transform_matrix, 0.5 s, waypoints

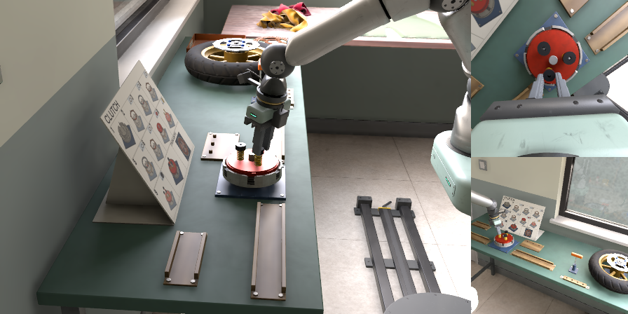R 596 133 113, 13 -13 -98, -59 -81 2, 24. Base. Camera 586 1380 700, 5 -90 -44, -100 -6 2
matrix: 0.795 -0.592 0.132 0.596 -0.579 -0.806 -0.126 0.133 0.181 0.024 -0.983 0.113; gripper: 0.024
base: 0.000 0.000 0.000

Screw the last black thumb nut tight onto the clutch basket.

matrix: -0.078 -0.996 -0.037 0.602 -0.980 0.083 -0.183 0.135 0.185 0.022 -0.982 0.113; gripper: 0.018
